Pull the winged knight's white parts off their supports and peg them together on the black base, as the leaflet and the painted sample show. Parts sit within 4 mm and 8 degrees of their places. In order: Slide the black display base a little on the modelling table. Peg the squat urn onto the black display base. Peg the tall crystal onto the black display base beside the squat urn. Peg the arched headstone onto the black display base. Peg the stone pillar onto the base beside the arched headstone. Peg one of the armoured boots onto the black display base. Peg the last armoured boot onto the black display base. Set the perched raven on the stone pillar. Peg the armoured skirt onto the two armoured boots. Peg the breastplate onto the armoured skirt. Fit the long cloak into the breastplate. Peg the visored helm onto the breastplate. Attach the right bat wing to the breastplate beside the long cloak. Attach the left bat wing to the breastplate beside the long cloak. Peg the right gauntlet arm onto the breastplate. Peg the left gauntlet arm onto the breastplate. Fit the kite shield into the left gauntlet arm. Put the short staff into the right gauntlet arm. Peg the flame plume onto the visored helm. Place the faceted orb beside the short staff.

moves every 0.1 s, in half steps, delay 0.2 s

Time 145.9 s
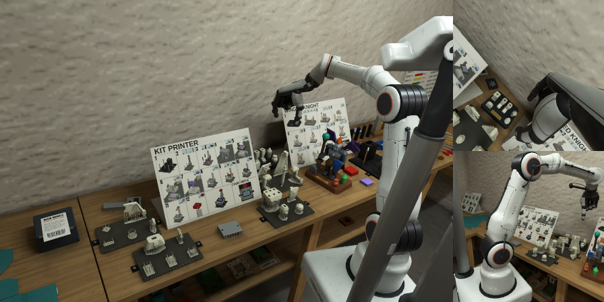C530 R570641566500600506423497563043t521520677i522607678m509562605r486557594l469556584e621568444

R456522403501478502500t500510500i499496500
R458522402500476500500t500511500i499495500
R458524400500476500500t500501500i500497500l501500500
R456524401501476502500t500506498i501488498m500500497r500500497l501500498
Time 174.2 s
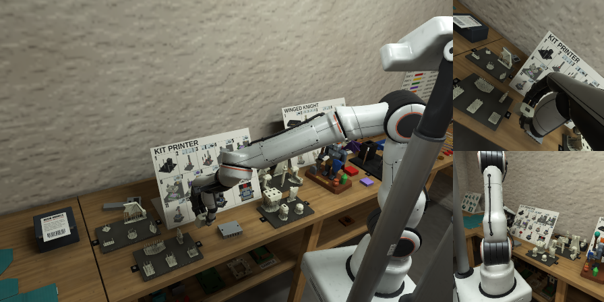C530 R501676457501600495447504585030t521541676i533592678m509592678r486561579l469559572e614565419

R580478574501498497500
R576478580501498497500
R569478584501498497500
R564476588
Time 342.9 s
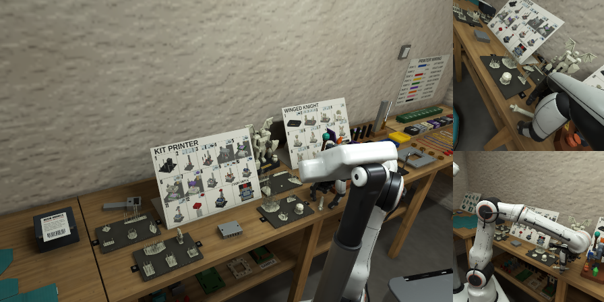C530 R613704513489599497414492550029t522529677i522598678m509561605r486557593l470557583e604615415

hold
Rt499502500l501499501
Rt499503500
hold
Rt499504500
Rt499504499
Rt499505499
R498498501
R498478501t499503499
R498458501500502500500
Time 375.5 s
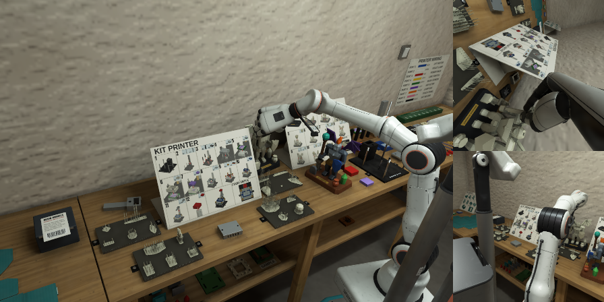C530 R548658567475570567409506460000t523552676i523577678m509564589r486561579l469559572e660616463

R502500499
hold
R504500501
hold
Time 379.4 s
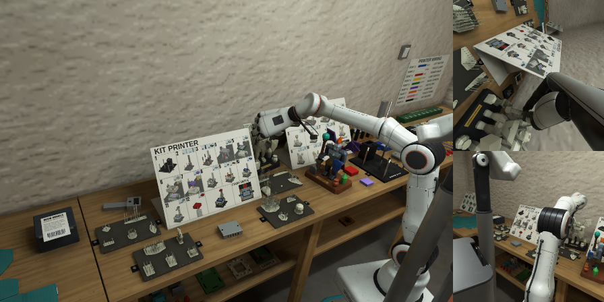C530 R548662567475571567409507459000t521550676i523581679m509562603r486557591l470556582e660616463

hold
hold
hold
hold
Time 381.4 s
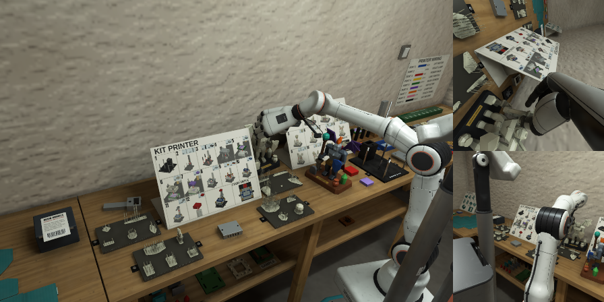C530 R552656563475570567409507459013t522542677i522590678m508562606r486557593l470556585e664614458

R508462493m499500500
R505470496
R504482499m499500500
Ri501500500
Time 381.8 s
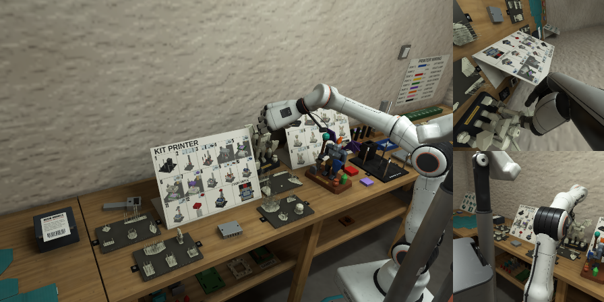C530 R553648560475570567409507459014t522542677i524591679m507562606r486557593l470556585e664614457

hold
Ri501500500
hold
R502494499m499500500
R502488499e500488500
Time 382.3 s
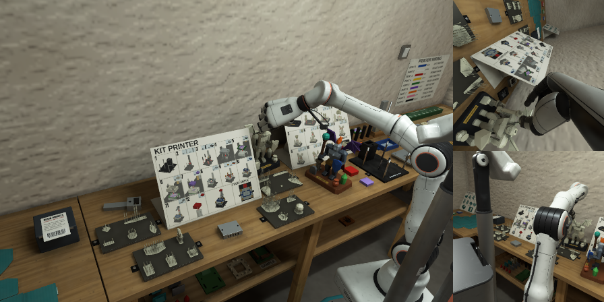C530 R553647560475570567409507459014t522542677i525591679m507562606r486557593l470556585e664614458

R504478499e500478500
R504470499i501500500e502470499
R504464499e500466500
R502458499e500462500
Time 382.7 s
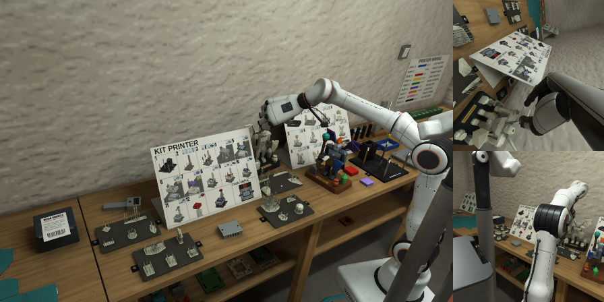C530 R554643560475570567409507459013t522542677i526591679m506562606r486557593l470556585e664610458

R502452499e498460501
R502448499m499500500e499460503
R504450499e498460501
R504456499e500460500
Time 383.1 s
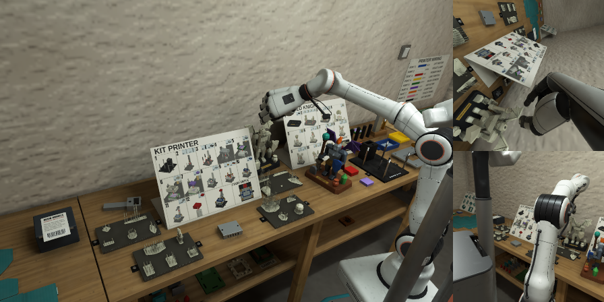C530 R553633560475570567409507459013t522542677i527591679m505562606r486557593l470556585e664602458

R504460499e500460500
R502460499e500460500
R502460499i501501500m499499500e500460500
R504456499e500460500
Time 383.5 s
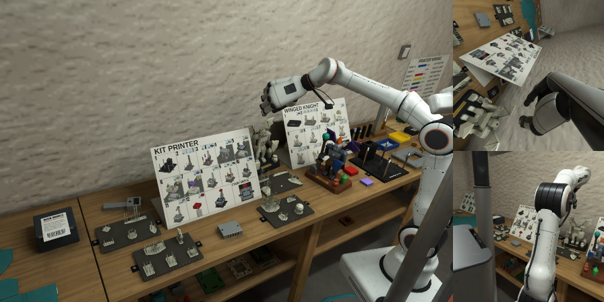C530 R553624560475570567409507459013t522542677i527590679m505562606r486557593l470556585e664593458

R504458499e500460500
R504460499m499500499e500460500
R502462499e500458500
R502456499e500458500
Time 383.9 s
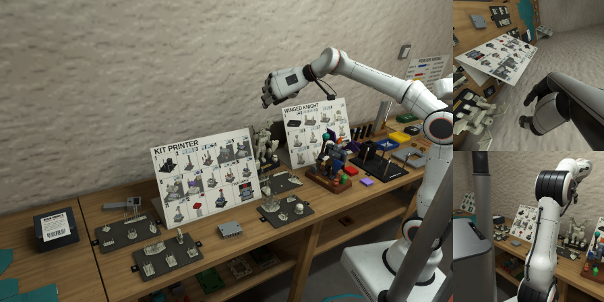C530 R554615560475571567409507459013t522542677i528591679m504562606r486557593l470556585e664584458

R504456499i501500500m499500500e500458500
R504454499e500458500
R504456499m499500500e500458500
R502458499m499500500e500458500
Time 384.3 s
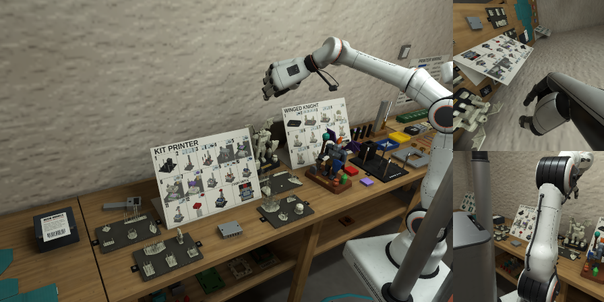C530 R553605560475570567409507459013t522542677i529591679m503562606r486557593l470556585e664575458

R504458499e500460500
R504456499i500501500m499500500e500460500
R504458499m498500500e500460500
R502458499i501501500e500460500
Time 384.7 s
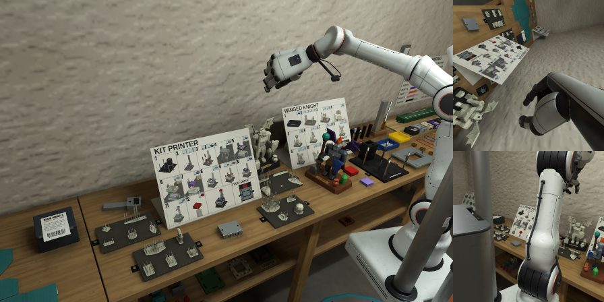C530 R554597560475570567409507459013t522542677i530590679m503562606r486557594l470556585e664567458

R502460499e500460500
R504458499e500460500
R504458499e500460500
R504458499e500460500
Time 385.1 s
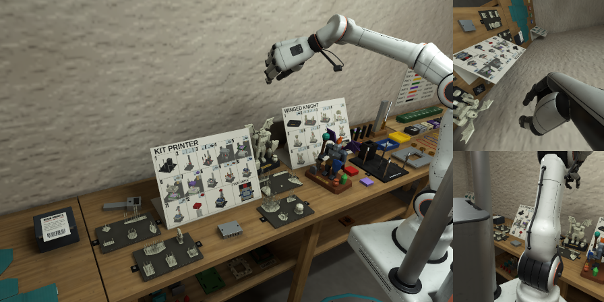C530 R553588560475571567409507459013t522542677i531591678m502562606r486557594l470556585e664558458

R504458499e500458500
R504458499e500458500
R504456499e500460500
R504456499e500460500
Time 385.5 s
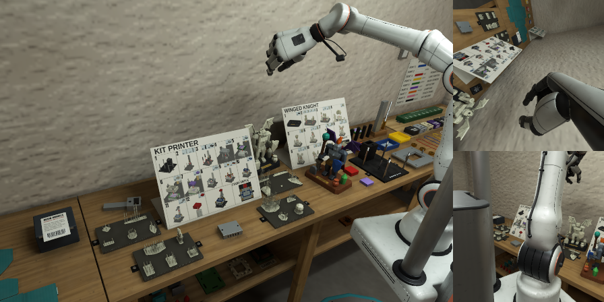C530 R554579560475571567409507459013t522542677i531591678m502562606r486557594l470556585e664549458

R504458499e500460500
R502460499e500460500
R502466499e500460500
R504472499r499500500e501460497
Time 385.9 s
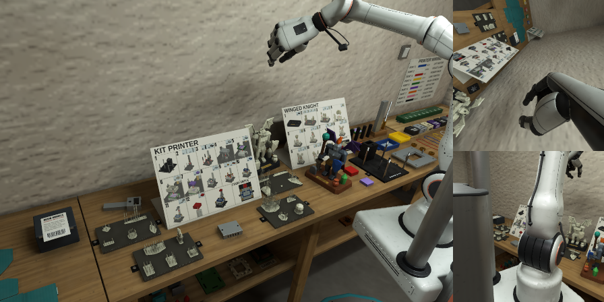C530 R553572560475570567409507459013t522542677i531591678m502562606r486557594l470556585e664540458

R504480499e501472497
R504486499e500486500
hold
hold
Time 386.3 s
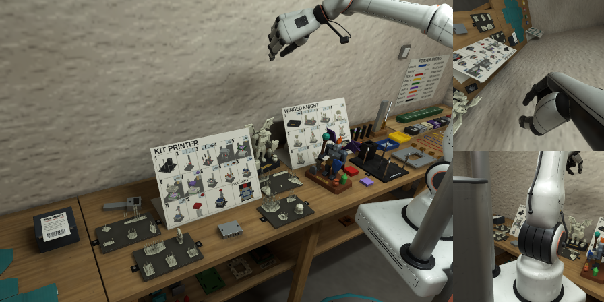C530 R553567560475571566409507459013t522542677i531591678m501562606r485557594l469556585e664534458

Ri502501500m498500500
Rt500495501i501506501m498500502
Rt499479503i503523504m498503523
Rt499459501i506538502m499525552
Rt500454498i510544497m500571565
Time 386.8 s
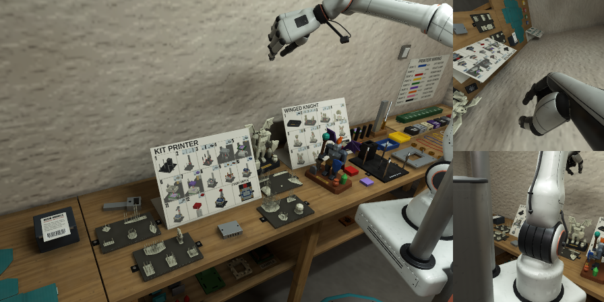C530 R553567560475571567409507459025t521534679i534601681m501561612r485557594l469556585e664534458

Rt501466496i508531495m499573545
Rt501482496i501517496m497554515
Ri496506499m502526501
Ri495502500m502512499
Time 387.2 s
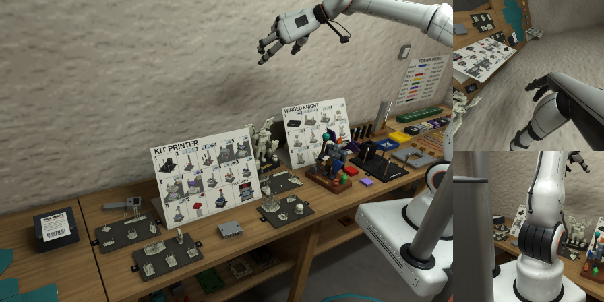C530 R553567560475571567409507459134t522487676i543647677m503637679r485557594l469556585e664534458

Ri496500500m503505499
R503498497t500507502i497496501m503499500
R495506485498500501500t500513501i498491501m502493500
R482516472t500516501i499486501m502488500
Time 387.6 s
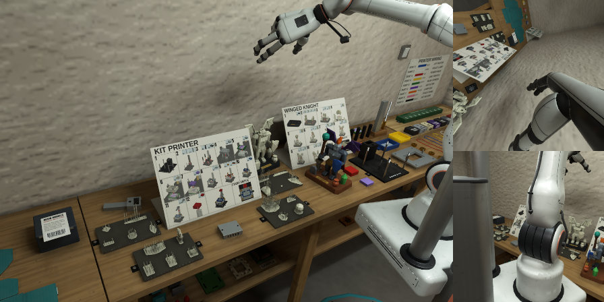C530 R553567560475570567409507459137t522486676i537647677m505648678r485557594l469556585e664534458

R470534455496500499500t500511500i499488500m501488500
R461550441494498500500t499511500i499489500m501488500
R457562436491498499500t500513500i499489500m501488500
R457564434491498499500t500513500i499489500m501488500
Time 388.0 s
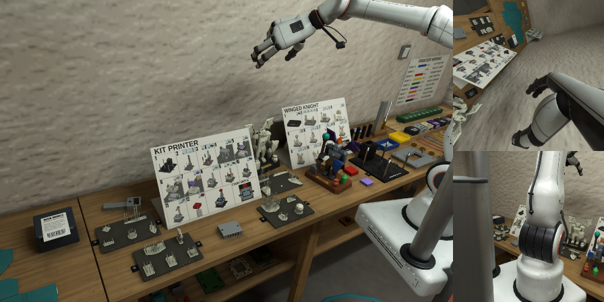C530 R547575551475573564409506458107t521504677i535630678m507633678r485557594l469556585e664534456

R454566433489496499500t500511500i499489500m501488500
R455566435490496501500t500509500i500489500m500488500
R457566436487496500500t500509500i500489500m500488500
R457566436487496500500t500509500i500488500m500488500
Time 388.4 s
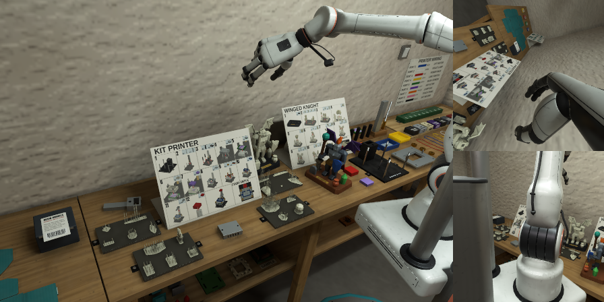C530 R535592536475578558410503457073t521520677i534614678m508615678r485557594l469556585e662534455

R455566435487498500500t500509500i500487500m500488500
R455566437487498500500t500509500i500487500m500488500
R455566435485496501500t500509500i500487500m500488500
R455566437485496501500t500510500i500492500m501488500
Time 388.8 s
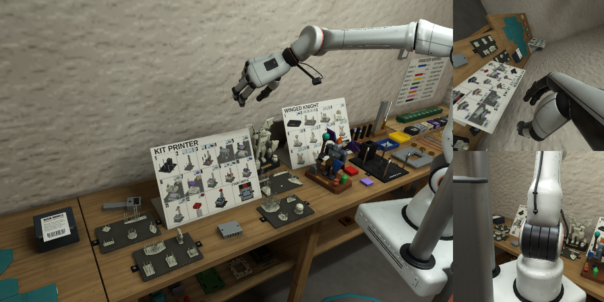C530 R524607521475583550411500455045t521532677i534597678m508599678r485557594l469556585e657535456

R455568437487496500500t500510500i500493500m501495500
R453566438487496500500t500505500m500495500
R453564438485496501500t500504500m500497500
R455564437485496501500t500501499i499498499m500499499
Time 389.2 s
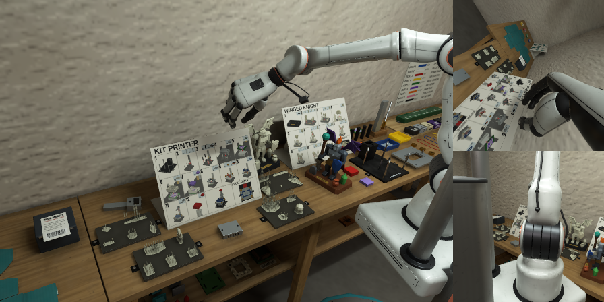C530 R514623507475588540412497453027t521542677i534588679m509590678r485557594l469556585e649538458

R455566437485496501500t500507498i499496499m500497499r500500498l501500498
R453566438488498502500t499500500i499500500m499500500r501500500l501500500
R453566438488498502500t500504500i500498500m500498500r500500499l501500499
R453566438485496501500t501509498i500496499m500496499r500501496l500501497
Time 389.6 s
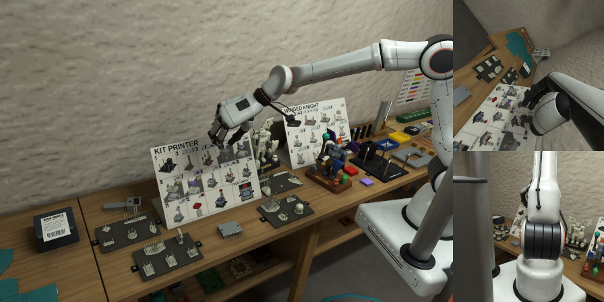C530 R505636495476591532412493452020t521546676i533586678m509588677r485557593l470556584e638542459

R454566440485496501500t500500501i501501500m500500501r500500501l500500501
R453566438488496502500t500497501
R453564438488498502500i500504501m500502501l500500502
R453566438488498502500t500498500l501500500
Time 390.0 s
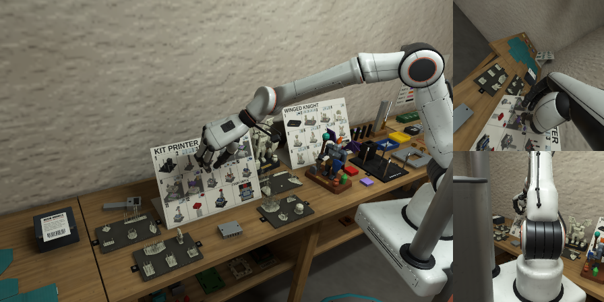C530 R493653479476595522413489451020t521546677i534587678m509587678r486557594l470556585e626549460

R452566438488498502500
R453566438488498502500
R453566438490496501500
R455566441492498503500
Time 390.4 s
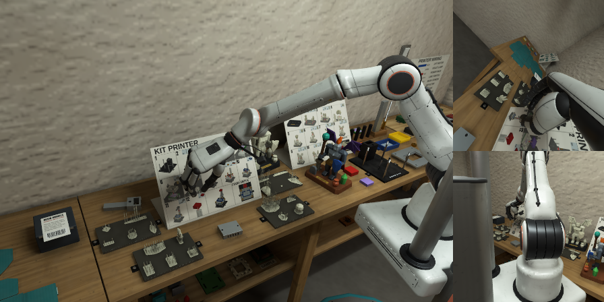C530 R484667466477596514414486452021t521545676i533588678m509587678r486557594l470556584e614558458

R459558446492498503500
R468548456492498503500
R477536470
R486526484
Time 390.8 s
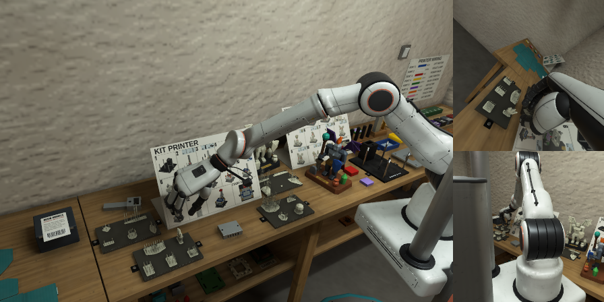C530 R475680454477597509414484451021t521545676i533588678m509587678r486557594l470556584e604569456

R493510492
R499502498499500503500
hold
hold
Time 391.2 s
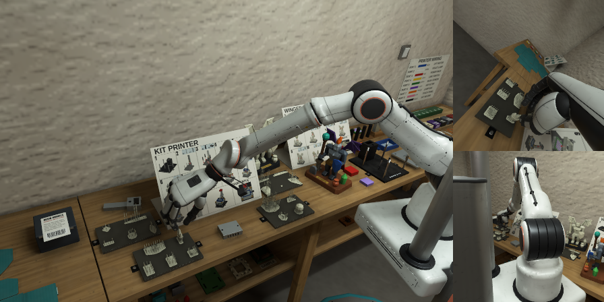C530 R473684452476597508415483451021t521545676i533588678m509587678r486557594l470556584e602572455

hold
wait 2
R501496502
hold
hold
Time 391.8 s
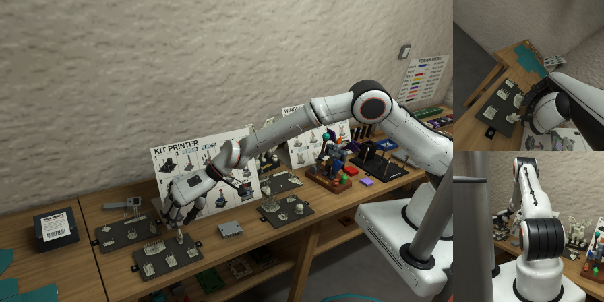C530 R473684452476597507415483451021t521545676i533588678m509587678r486557594l470556584e602572455

hold
R504512499
R504530499
R502546499
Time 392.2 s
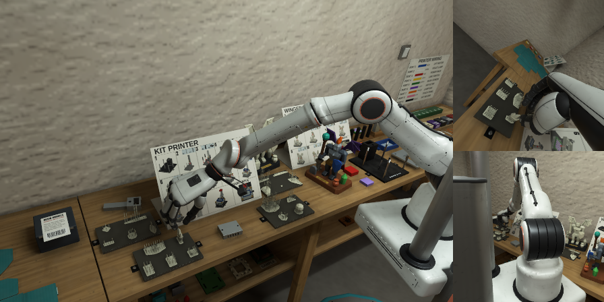C530 R473686452476597507415483451021t521545676i533588678m509587678r486557594l470556584e601573456

R500550500
R503546501
R503532501
R502514499
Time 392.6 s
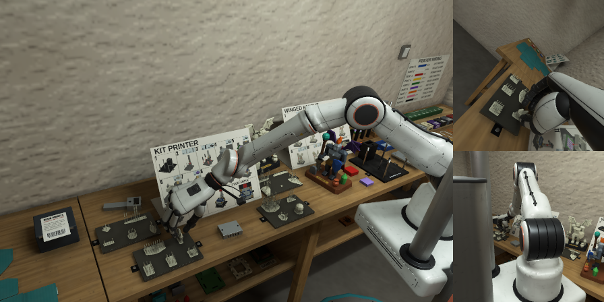C530 R473695452477597507415483451021t521545676i533588678m509587678r486557594l470556584e598578456

R504504499
hold
hold
hold
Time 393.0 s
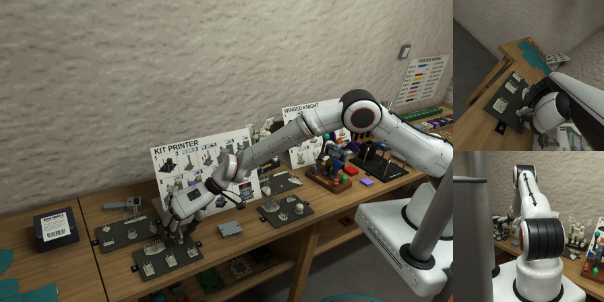C530 R473698452476597508415483451021t521545676i533588678m509587678r486557594l470556584e598579456

Rt500503500i500496500m500497500
Rt500505500i500494500m500495500
Ri500494500m500495500
Rt500504500i500494500m500494500
Rt500504500m500494500
Rt500504500i500499499m500500499
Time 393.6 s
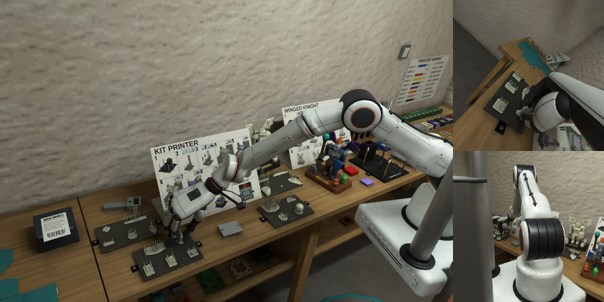C530 R473698452476597507415483451011t522550677i534582679m509582679r486557594l470556584e598579456

Rt500504498i499496498m500497498r500500499
Rt501512496i498491497m500493496r500501496l500500497
Rt502519493i498487496m499488495r500500496l501500496
Rt502520493i498487496m499488495r500500496
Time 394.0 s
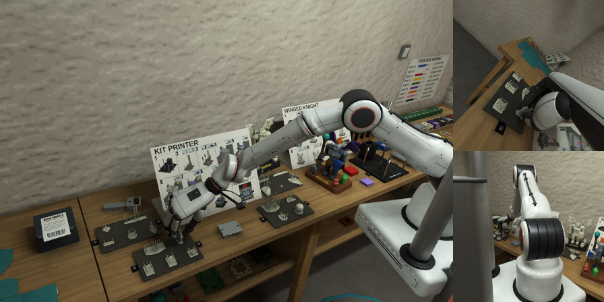C530 R473698452476597508415483451008t522552676i534581678m509581678r486557592l470556583e597579456

Rt502521493r500500496l501501496
Rr500500496
Rr500501496l500501497
Rr500501496l500501497
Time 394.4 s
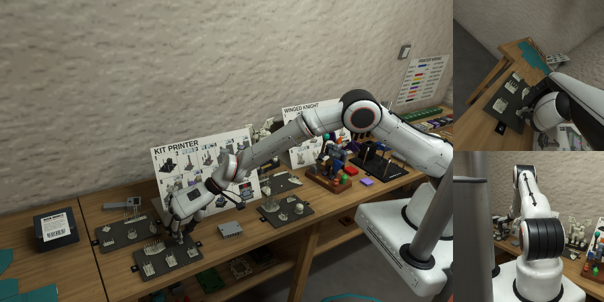C530 R473698452476597507415483451006t522552676i534580679m509580678r486557587l470557578e597579456

hold
R503496501r500501496l500501497
R503478501
R504456501
